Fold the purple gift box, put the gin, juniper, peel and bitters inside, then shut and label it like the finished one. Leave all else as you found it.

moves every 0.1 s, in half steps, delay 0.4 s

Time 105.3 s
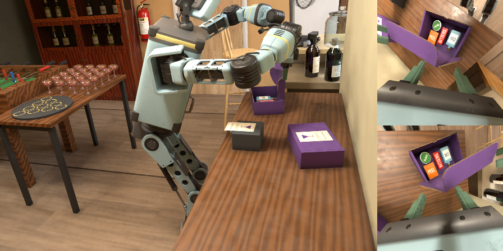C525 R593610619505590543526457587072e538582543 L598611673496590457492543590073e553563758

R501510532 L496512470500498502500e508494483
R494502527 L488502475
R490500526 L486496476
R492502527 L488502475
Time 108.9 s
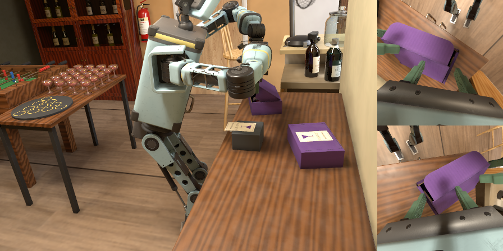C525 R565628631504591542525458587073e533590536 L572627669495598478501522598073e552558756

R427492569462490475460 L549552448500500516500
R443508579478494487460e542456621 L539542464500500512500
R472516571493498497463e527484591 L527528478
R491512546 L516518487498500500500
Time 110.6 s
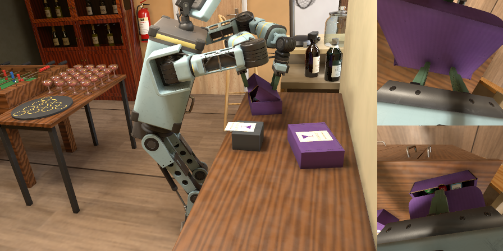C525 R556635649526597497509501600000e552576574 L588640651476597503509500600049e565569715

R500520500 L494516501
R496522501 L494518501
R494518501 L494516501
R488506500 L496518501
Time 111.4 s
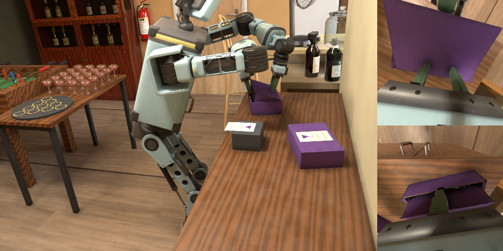C525 R559643648526597497509501600000e552581574 L586643651476597503509500600049e565570716

R464472420e471482423 L498520500496500470500
R481478436 L500512500495500482500
R493490463500500502500
R500498484
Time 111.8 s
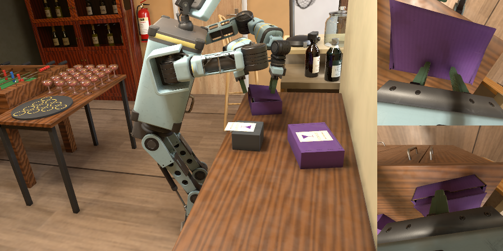C525 R552639645526596497509500600000e551577570 L586644651486599502508499600049e565568717

hold
hold
R502500500
hold
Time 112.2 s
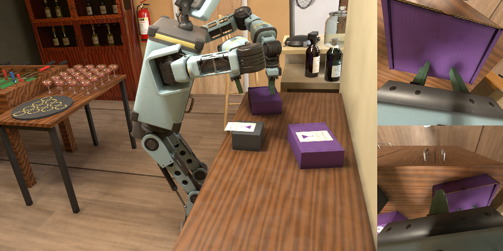C525 R546635632526597498509500600000e545575557 L586646651500600501509499600049e563563719

R504500497
hold
R504500499
hold
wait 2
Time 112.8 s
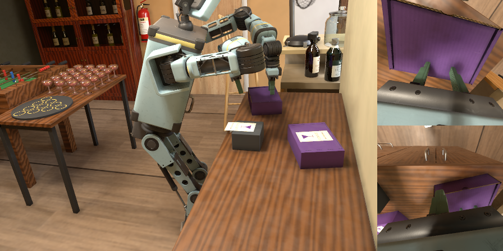C525 R546635631526597498509500600000e545575556 L586646651500600501509499600049e563563719

R523500462500500500540 L500490500
R546498425 L499472508
R553498409 L502468542e489474546
R552498412 L504478582e485476575
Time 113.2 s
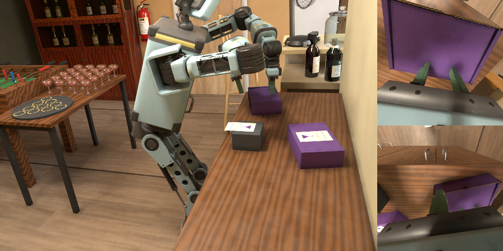C525 R546635631526597498509500600000e545575556 L586646651500600501509499600049e563563719

R549498418 L505486604e481486592
R546498427 L503490607500500500500e476492597
R531498451 L505488602e470490587
R515500476 L505490600
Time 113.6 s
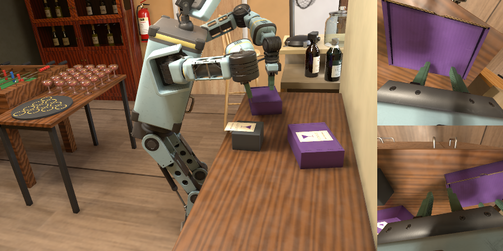C525 R557634613526597498509500600040e533577538 L587640660500600500509500600049e561559728

L505488602
L505488604
L504488598e458506573
L504490584e459504563
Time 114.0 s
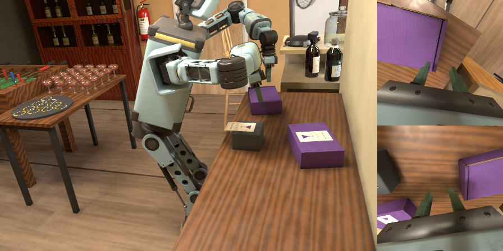C525 R564634601525597498509500600040e525579530 L588638683500600500509500600049e555558749

L504494556e473504538
L502496526
L501500508
hold
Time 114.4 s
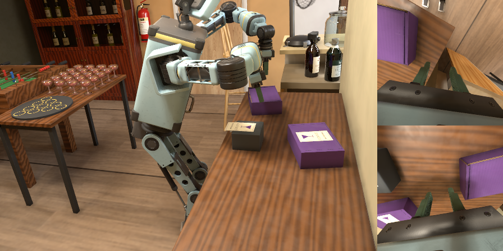C525 R564634601525597498509500600040e525579530 L588635704499600499509501600049e546559765

hold
hold
hold
hold
R498502500
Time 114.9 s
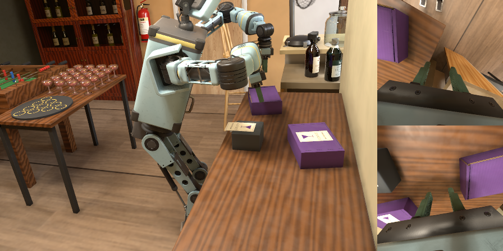C525 R564633601526597498509500600040e525579530 L589635708499600500509500600049e545560768

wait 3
B499501499
B497506495
L500500500500500498500 B494512490
R499498504 L499500504 B490519485
B488525481
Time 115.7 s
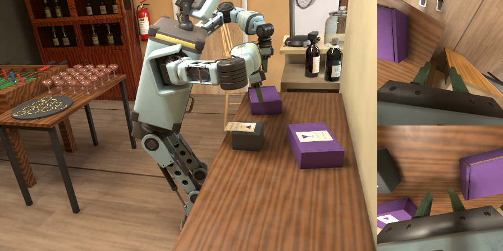C525 R564634601526597498509500600040e525579530 L589635707499600500509500600049e545560768

B486529477
B484532475
B483534474
B483535473
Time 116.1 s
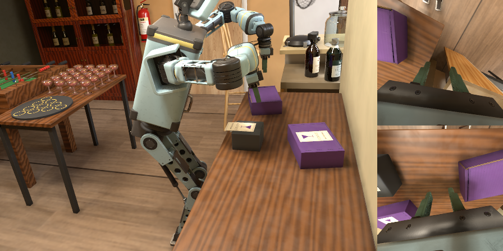C525 R559634604525597497512500599040e516579535 L588635709500600500512500599049e546560772

B484534473
B485532475
B486528477
B488524481
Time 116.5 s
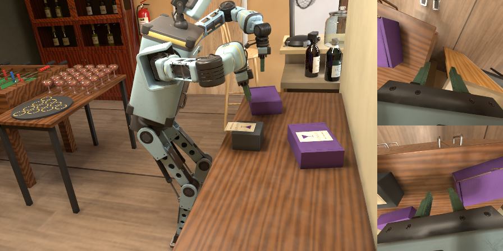C525 R551634611525597495519500598040e505579544 L587635714500600500519500598049e549560779

B491518485
B494512490
B497506495
hold
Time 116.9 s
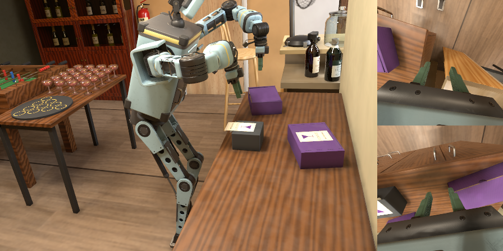C525 R542634620525597493527500596040e491579556 L586635720500600500526500597049e553560787

hold
hold
hold
hold
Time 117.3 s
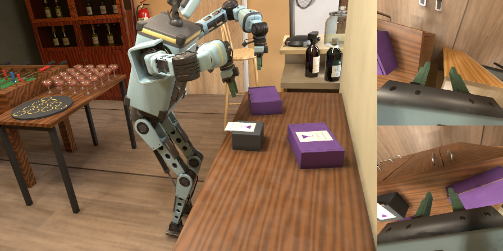C525 R538633624525597492530500595040e485579561 L585635722500600500529500596049e555560790

R502500455486474498500
R503500411471448496500
R503500394467440495500
R503498394465440495500
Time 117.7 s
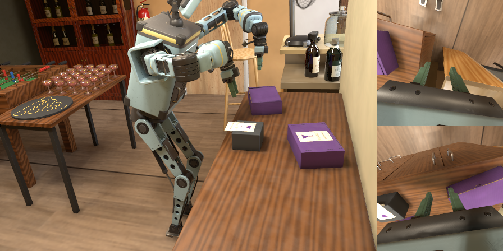C525 R538634623524597492530500595040e485579561 L585635722500600500529500596049e555560790

R501498397465438495500e409508473
R496500402465438495500e404512478
R478498406465438493500e384516483
R459498411465438493500e370526493
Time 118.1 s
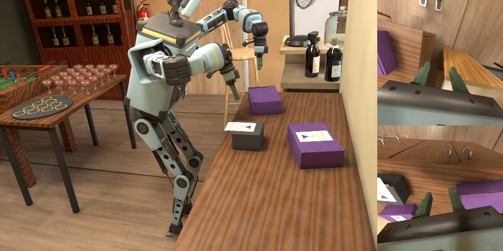C525 R539634608530594484500516599040e474580556 L585635722500600500529500596049e555560790

R443498417465440495500
R434502423465440497500
R437498426465440495500
R442500432469446494500
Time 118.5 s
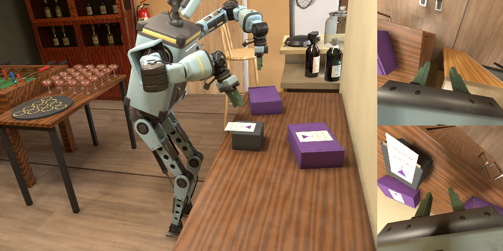C525 R537633586543587477459542581040e452583551 L585635722500600500529500596049e555560790

R461500455479466497500
R483498480490484499500
R497500494
R500502500500500500500
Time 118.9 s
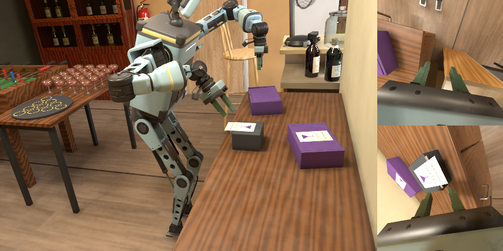C525 R523633569556580478432560542040e419591556 L585635722500600500529500596049e555560790

hold
R500500500
R504504497
R525530488
